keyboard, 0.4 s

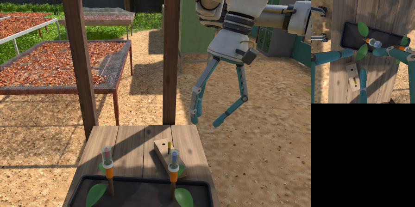R 113 292 479, -25 96 -10, -91 -20 35, 47, tips 0 -30 199, 26 15 199, -26 15 199. Base. Camera 1390, 0 47 88, 100 0 0

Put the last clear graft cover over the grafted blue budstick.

esc
